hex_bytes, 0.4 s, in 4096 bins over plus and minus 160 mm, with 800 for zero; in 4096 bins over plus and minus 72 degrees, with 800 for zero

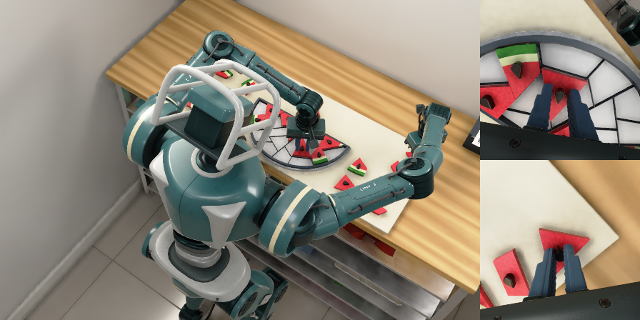R 552 1482 974, 0 100 0, 93 0 37, 11. L 196 1470 1000, 0 100 -1, -100 0 6, 20. Base. Camera 1521, 0 84 54, 100 0 0

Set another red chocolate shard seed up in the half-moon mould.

83F7A3670800800806ECF7A783A6C38018007E3D10800800800
